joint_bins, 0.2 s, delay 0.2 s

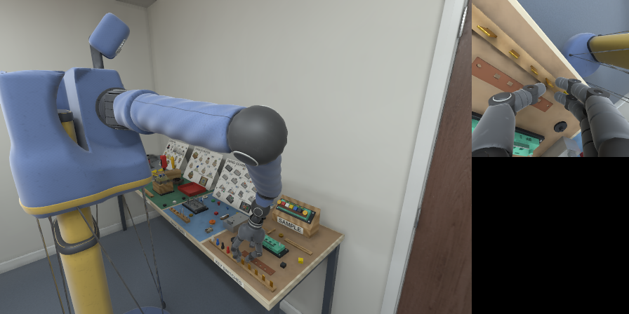R joints 85 85 -126 118 -51 -3 -15, 389 -507 44, -10 26 -96, -65 72 26, 16, tips 0 -20 176, 15 18 178, -15 18 178. Torso joints 912. Base. Camera -178 -1102 720, 64 72 -26, 75 -67 -1

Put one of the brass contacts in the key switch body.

128 128 128 128 128 128 128 17 128 133 128 128 125 128 128 124 128 128 128 128 128
